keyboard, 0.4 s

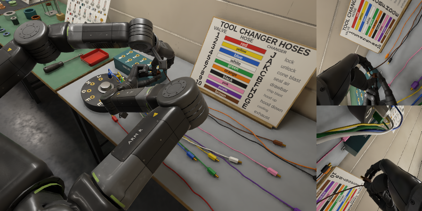R -5 496 636, 93 0 36, -36 0 93, 12, tips 14 31 125, 24 59 126, 6 58 125, -10 43 56, -22 42 51. L 9 461 631, -19 94 28, -83 0 -56, 27, tips 15 -26 124, 24 -68 125, 7 -68 125, -10 -40 66, -21 -39 59. Base. Camera 645, 0 73 68, 100 0 0

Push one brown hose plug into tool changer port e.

R> x12 middle 0 1 0 L> a3 f16 w4 x1
